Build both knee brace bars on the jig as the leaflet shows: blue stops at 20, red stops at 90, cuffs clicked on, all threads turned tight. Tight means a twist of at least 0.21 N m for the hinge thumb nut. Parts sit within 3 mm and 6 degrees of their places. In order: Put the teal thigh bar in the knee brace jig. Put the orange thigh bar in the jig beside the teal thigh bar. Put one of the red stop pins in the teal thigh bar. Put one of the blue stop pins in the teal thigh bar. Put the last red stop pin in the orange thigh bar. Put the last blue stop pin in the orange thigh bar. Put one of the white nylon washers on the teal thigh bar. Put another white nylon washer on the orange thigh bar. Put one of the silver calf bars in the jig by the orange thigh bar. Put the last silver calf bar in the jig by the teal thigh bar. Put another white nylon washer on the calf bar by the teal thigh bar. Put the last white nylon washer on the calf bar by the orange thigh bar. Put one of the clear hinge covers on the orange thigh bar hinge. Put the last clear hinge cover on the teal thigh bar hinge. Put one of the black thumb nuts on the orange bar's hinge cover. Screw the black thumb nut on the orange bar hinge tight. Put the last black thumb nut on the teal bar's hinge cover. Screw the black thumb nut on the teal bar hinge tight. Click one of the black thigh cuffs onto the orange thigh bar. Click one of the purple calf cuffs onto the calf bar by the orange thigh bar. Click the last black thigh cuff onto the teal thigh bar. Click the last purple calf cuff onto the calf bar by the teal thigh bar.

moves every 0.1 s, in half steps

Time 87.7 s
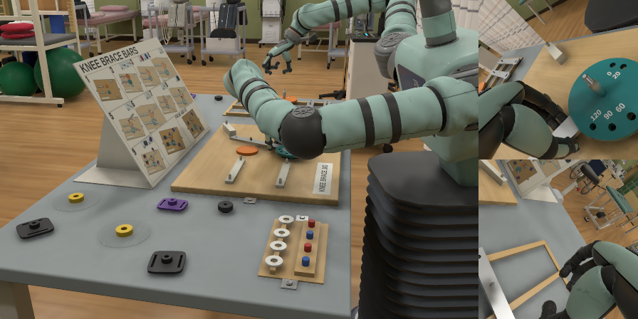C522 R535575631500600500401500484021t513516590i514563592m505537563e629516633 L526598528502600495435498424020t513477605i518444606m503444605e534563447

Lt502481493i499510497m500505498
Lt503474490i499514494m500508497
L502492499t502476491i499515494
L502472499m501509497
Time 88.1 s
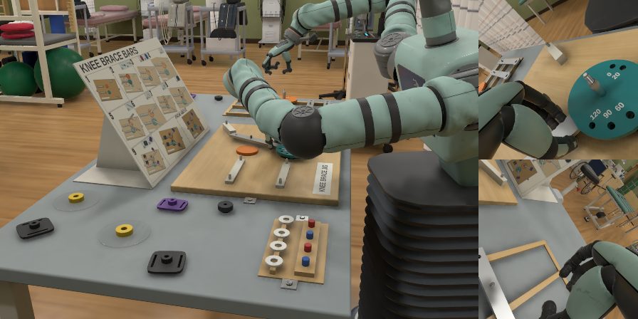C522 R535575631500600500401500484021t513516590i514563592m505537563e629516633 L526597528503600495435498424016t513474604i517445605m503445605e534563447

L502448499
L503428497500496500500
L503422495500490500500m500508497
L505438491502484501500
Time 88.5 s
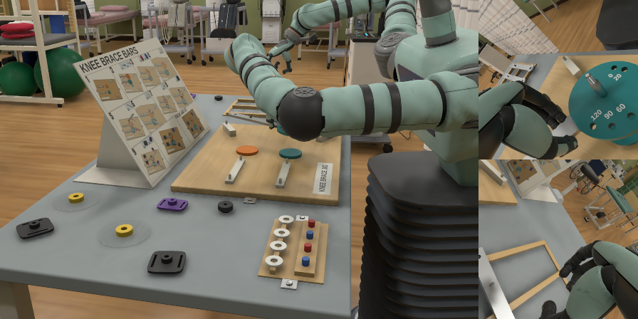C522 R535575631500600500401500484021t513516590i514563592m505537563e630516633 L526582527502600495439498421016t513474604i517445605m504445605e533554446

L504458486502476499500e501472473
L504478485501468498500
L507490483501464498500
R502496499 L507496483501464498500
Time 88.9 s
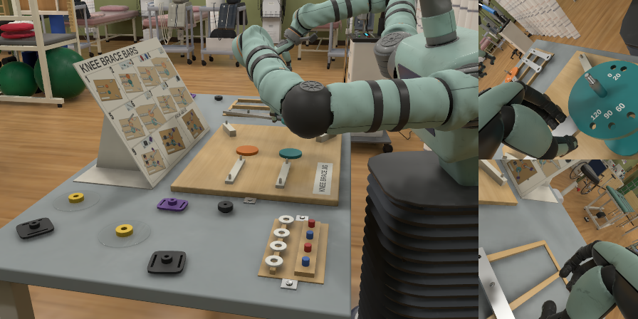C522 R535575631500600500401500484021t513516590i514563592m505537563e629516634 L527578524504600497461499408016t513474604i517445605m503445605e534550438

L505496483502464501500
L505496483502464501500
L507496483501464498500
L507498483501464498500
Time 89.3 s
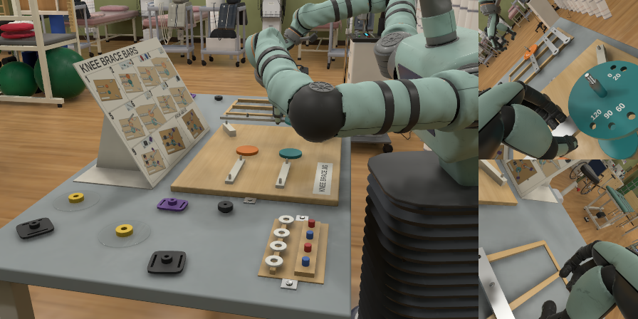C522 R535575631500600500401500484021t513516590i514563592m505537563e629516633 L527578521505600499489499401016t513474604i517445605m503445605e536548430

L505498483501464498500
L505496483500464500500
L505494483502464501500
L507496483502464499500
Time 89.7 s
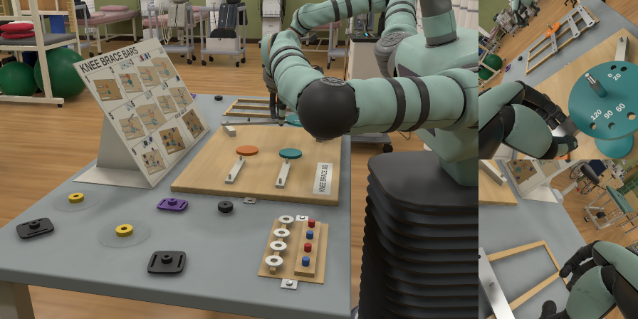C522 R535575631500600500401500484021t513516590i514563592m505537563e629516634 L528578517505600501517500401016t513474604i517445605m503445605e539545423

L507496483501464498500
L507496483500464500500
L507496483500464500500
L505496483500464500500
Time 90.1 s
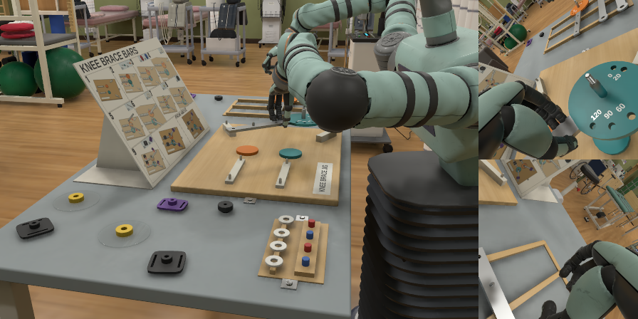C522 R535575631500600500401500484021t513516590i514563592m505537563e629516634 L529579514505600503544500410016t513474604i517445605m503445605e541540418

L505496483500464500500
L507496483501464498500
L507498483501464498500
L507496483500462500500
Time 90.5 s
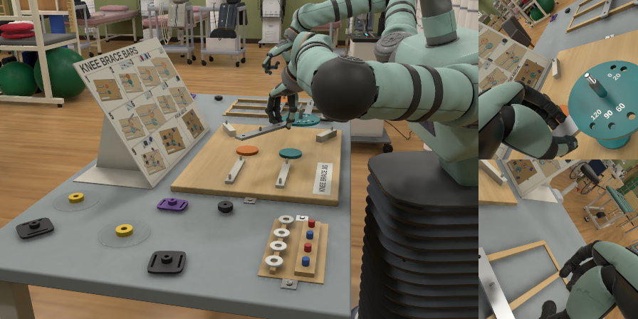C522 R535575631500600500401500484021t513516590i514563592m505537563e629516634 L530579510505600505567500426016t513474604i517445605m503445605e543536416

L507496483500462500500
L506496485500464500500
L506496485500464500500
L507496483500464500500
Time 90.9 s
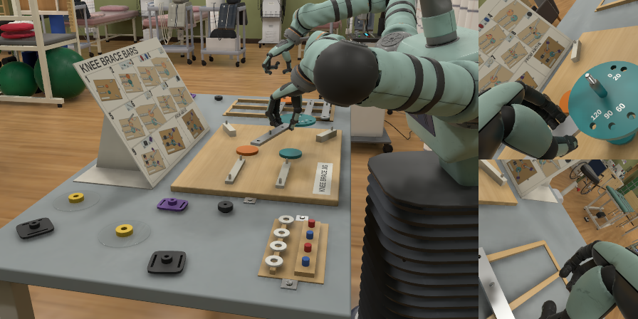C522 R535575631500600500401500484021t513516590i514563592m505537563e629516634 L531579507503600506586500448016t513474604i517445605m503445605e543531417

L505496483502464501500
L506498485502464499500
L506500485501466498500
L506514487498474499500
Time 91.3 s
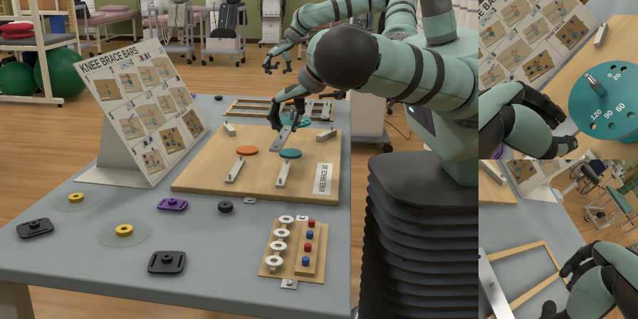C522 R535575631500600500401500484021t513516590i514563592m505537563e629516634 L531579504502600508596500472016t513474604i517445605m503445605e543525420

L505528491500484500500
L502536494500492500500
L503538497500496500500t501477491
L502524499
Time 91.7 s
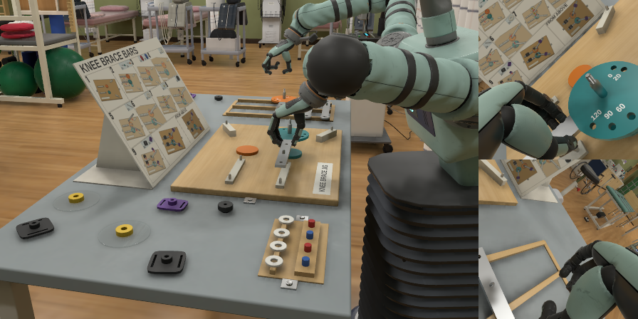C522 R535575631500600500401500484021t513516590i514563592m505537563e629516634 L531588503502600508598500478016t513474604i517445605m503445605e541529422

hold
hold
hold
L504512499
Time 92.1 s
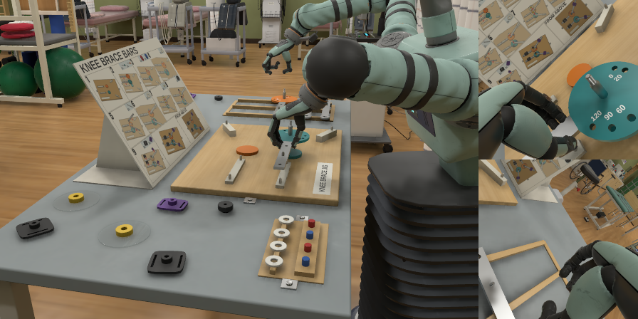C522 R535575631500600500401500484021t513516590i514563592m505537563e629516634 L532589503502600508598500478016t512474604i517445605m503445605e541530422

L506526500499500502500
L506524500
L504518499
L502514499
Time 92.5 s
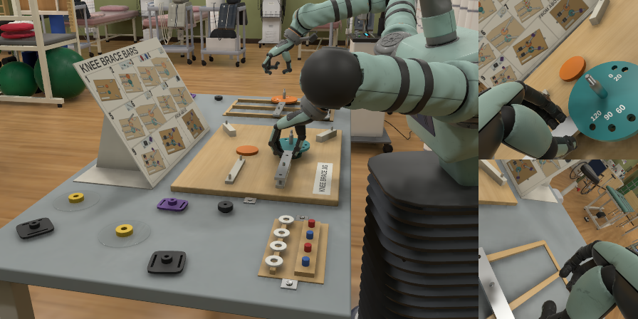C522 R535575631500600500401500484021t513516590i514563592m505537563e629516634 L532594504501600507598501478016t512474604i517445605m503445605e539534424

L502512499
hold
hold
hold
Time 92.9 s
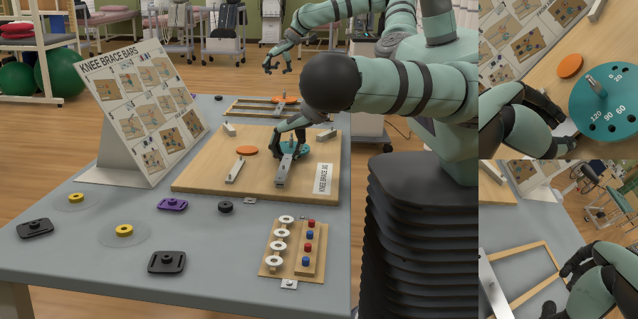C522 R535575631500600500401500484021t513516590i514563592m505537563e629516634 L532596504501600507598501478016t512474604i517445605m503445605e539535424

Rt500500501i500501501
Rt501496507i500506508m500501509
Rt501487513i501516513m499508526
Rt502478512i503521511m498532539
Rt500478507i503517505m498550533
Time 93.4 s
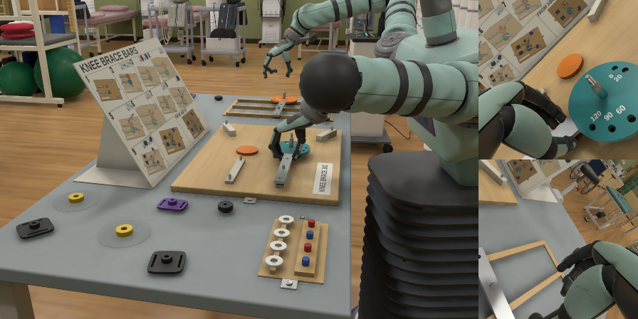C522 R535575631500600500401500484054t515501603i515582605m504551596e629516634 L532596504501600507598501478016t512474604i517445605m503445605e539535424

Rt499486502i504508501m499546518
Rt498494500i502504500m500523504
Rt499498499i501503499m500511499
hold
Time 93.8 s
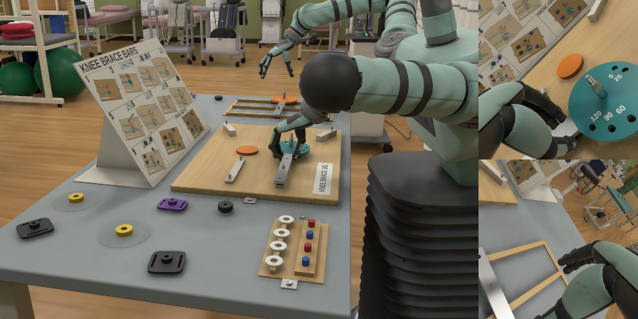C522 R535575631500600500401500484081t513490603i518588604m503587605e629516634 L532596504501600507598501478016t512474604i517445605m503445605e539535424

Rt500499500i500501500 L502498499
L502502499
L502504499
L502504499
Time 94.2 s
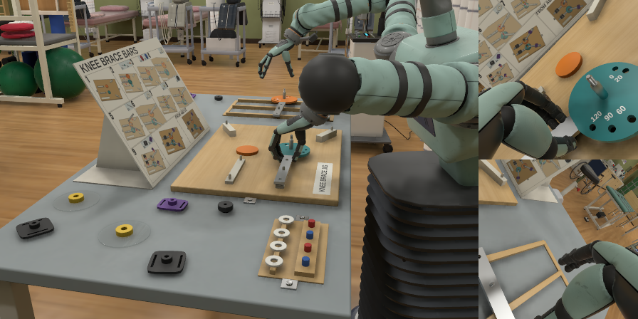C522 R535575631500600500401500484081t513490603i518589604m503590605e629516634 L532597504501600507598501478016t512474604i517445605m503445605e539536424

L502502499t501488497i500508498m500504499
Lt501500500i500501500m500501500
Lt500501500i500499500m500499500
Lt500501500i500498500m500498500
Lt500501500i500498500m500498500
Lt500502500i500497500m500497500
Lt500504500i500497500m500496500
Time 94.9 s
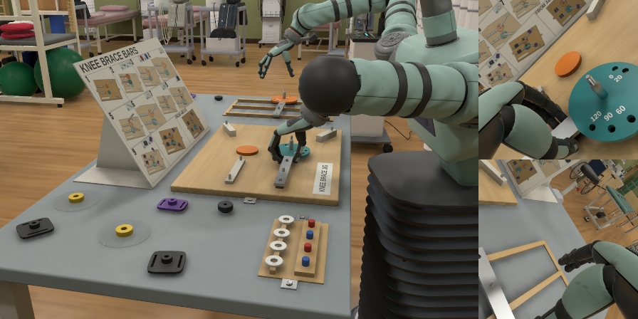C522 R535575631500600500401500484081t513490603i517589604m503590605e629516634 L532598504501600507598501478022t512477605i517442605m503442605e539536424

Li500498500m500498500
Lt500504500i501500500
Lt501502500
R504496501500504500500t500507501i500492501m500493500 L502484499
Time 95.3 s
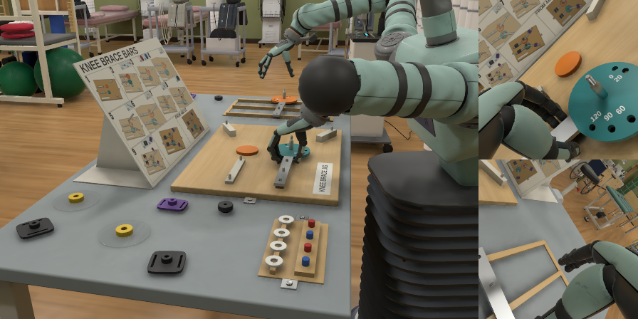C522 R535575631500600500401500484081t513490603i517589604m503590605e629516634 L532598504501600507598501478028t512481605i518440605m503440605e539536424

R507498504500510500500t500513501i500487501m500488500 L502460499t501501500i500499500
R510502509500518500500i500486500m500487500 L501436496i500499500
R515504514500526500500i500489500m500487501 L501420490
R516506517502530501500t500506499i500488500m500488500e505486491 L497426474t500497500i500501500
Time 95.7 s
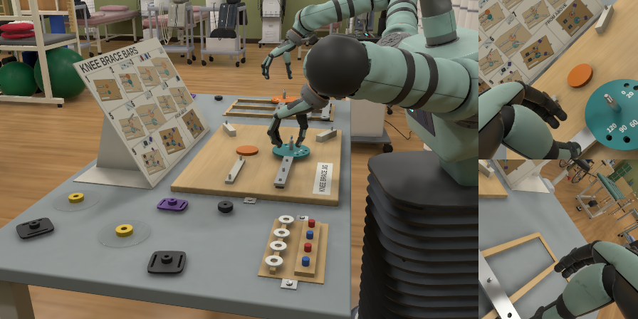C522 R536577634500600500400500498060t513503606i517574605m503576605e631514632 L532585503501600507598501478029t513481605i518440605m503440605e542527422

R514506516502530501500t499504498i500489500m500488500 L488448451498498499500t501490498i500506499m500503499
R511512513500526500500t499508499i500495500m500493500 L480470426498494501500t500497500i500501500m500501500
R510524509500520500500t500511500i500496500m500495500 L477486409498492501500t501491498i500506499m500504499
R509532506500514500500t500503500m500499500 L475492400496492499500t499504501i500499501m500501501
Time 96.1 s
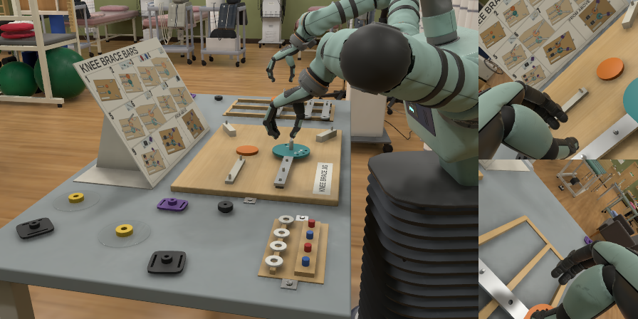C522 R539581637500600500402500517043t512510604i517565605m503565605e631511630 L528578488500600506598501482021t513476604i518443605m503442605e552524406

R505536503500508500500t501510499i500491499m500496499 L474492398496492499500
R504526501t500502500i500499500m500498500 L476494398496492501500t499505501
Rt500507500i500496500m500497500 L476494398496492501500i500499500
R502498499t501514497i500493498m500494499 L474492398498492499500
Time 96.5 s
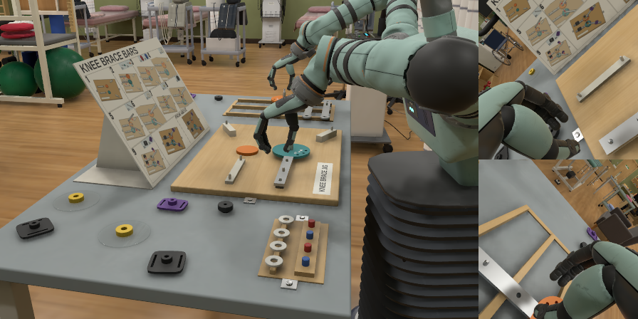C522 R539587638500600499402500521033t513516604i517561605m503563605e629510630 L522577465500600504599501487024t513479605i518442606m503442606e570526390

Rt499500500i500502500m501500500 L474492398498492499500
Rt500497500m500501500 L476494398496492501500
Rm500503501 L474492398496492501500
Rt500496501 L475492400496492501500
